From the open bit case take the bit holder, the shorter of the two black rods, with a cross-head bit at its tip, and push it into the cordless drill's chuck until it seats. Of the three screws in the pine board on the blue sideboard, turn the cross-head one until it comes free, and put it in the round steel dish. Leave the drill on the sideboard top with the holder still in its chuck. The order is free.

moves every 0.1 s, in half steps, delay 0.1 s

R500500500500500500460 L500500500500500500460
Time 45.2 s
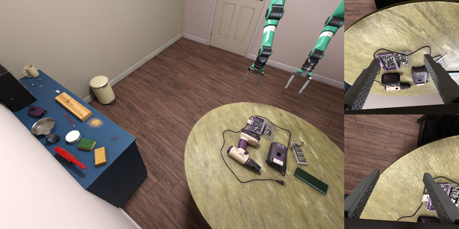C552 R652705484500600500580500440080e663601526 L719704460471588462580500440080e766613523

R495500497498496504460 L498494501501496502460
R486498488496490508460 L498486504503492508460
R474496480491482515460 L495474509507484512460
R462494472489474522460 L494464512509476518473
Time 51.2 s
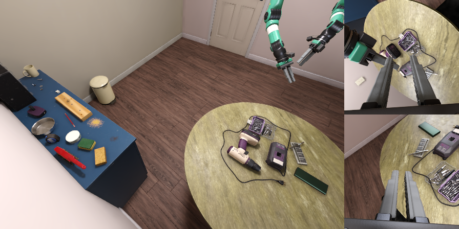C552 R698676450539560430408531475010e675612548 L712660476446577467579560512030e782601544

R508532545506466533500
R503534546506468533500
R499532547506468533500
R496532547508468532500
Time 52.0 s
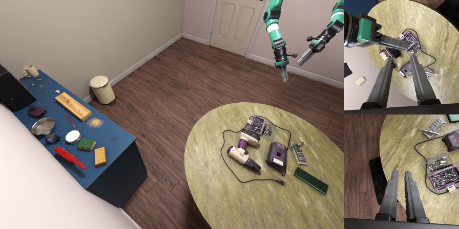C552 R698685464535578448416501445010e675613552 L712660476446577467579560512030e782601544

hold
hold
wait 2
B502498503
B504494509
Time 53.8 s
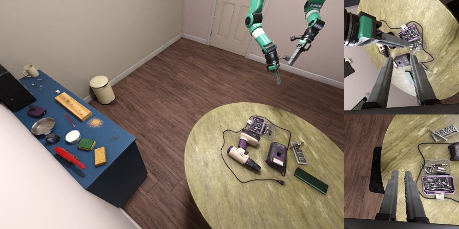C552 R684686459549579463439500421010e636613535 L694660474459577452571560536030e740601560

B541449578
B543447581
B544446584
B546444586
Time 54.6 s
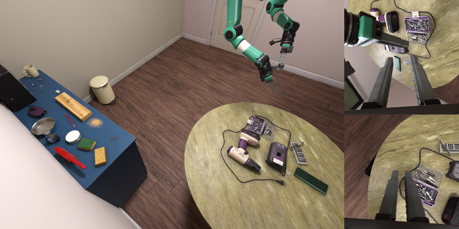C552 R669686442560579488481500402010e592613489 L671660461485577439548560564030e673601558

B549440592
B549441592
B549441591
B548442590
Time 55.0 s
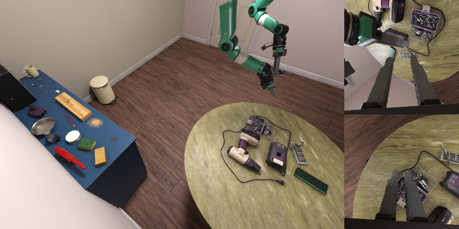C552 R664686431561579504507500400010e578613456 L661660449501577437530560574030e638601544

B547442589
B546443587
B545445585
B544447582
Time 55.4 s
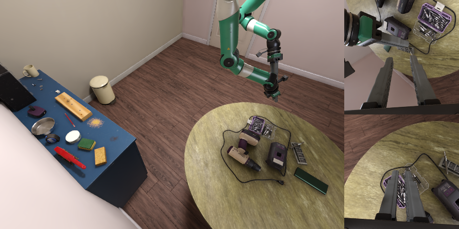C552 R663686419558579519532500405010e573613421 L655660436517577439510560579030e610601521

B542449579
B540450576
B537453572
B535456568
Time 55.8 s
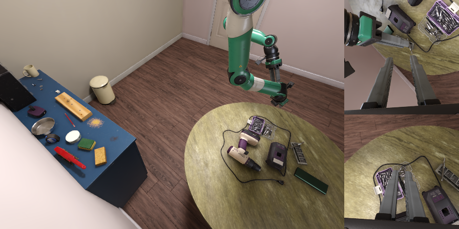C552 R664686408552579532552500415010e576613390 L653660423530577444492560579030e589601496

B533459563
B530461558
B527464553
B524468548
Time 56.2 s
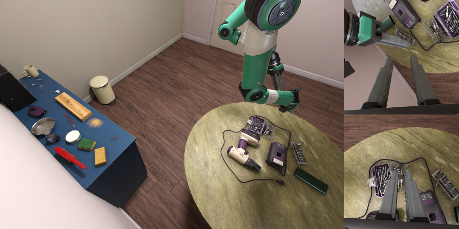C552 R667686400546579541567500426010e584613366 L654660412540577451478560577030e577601473

B521472543
B518476537
B515479531
B512483524
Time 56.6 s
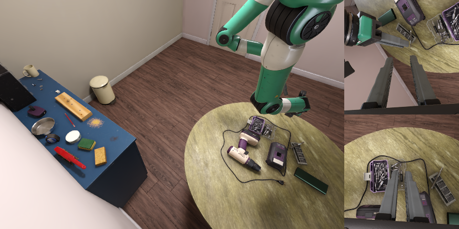C552 R670686394540579546576500434010e591613351 L655660405546577456468560573030e572601456

B509487518
B506492512
hold
hold
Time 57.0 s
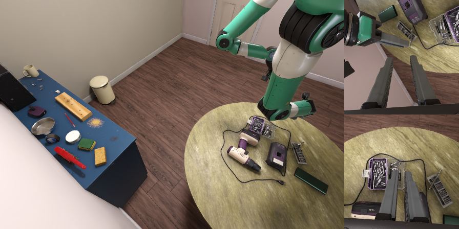C552 R671686392537579549579500439010e595613344 L656660402548577459464560571030e570601448

hold
hold
hold
R500504500 L500504500
R500512500e500512500 L500512500e500512500
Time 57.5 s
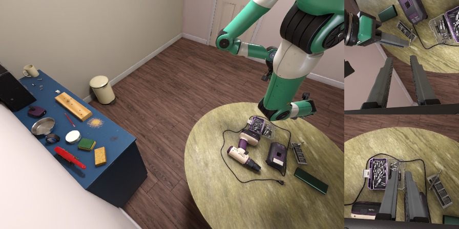C552 R671686392537579549579500439010e595613344 L656660402548577459464560571030e570601448

R500524500e500526500 L500524500e500526500
R500538500e499540498 L500538500e500540500
R500548500e500548500 L500548500e500548500
R500560500e504552502 L500560500e500552500
